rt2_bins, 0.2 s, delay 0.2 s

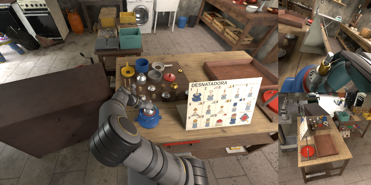R 426 50 133, 37 -22 -90, -48 -88 2, 39, tips 12 4 104, 13 74 105, 5 37 60. Base. Head -6 49. Camera 17 152 741, 66 -7 -75, -10 -99 0

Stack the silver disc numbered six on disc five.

0 128 128 128 128 128 128 131 128 126 128 128 130 128 128 128 128 128 128 128 128 128
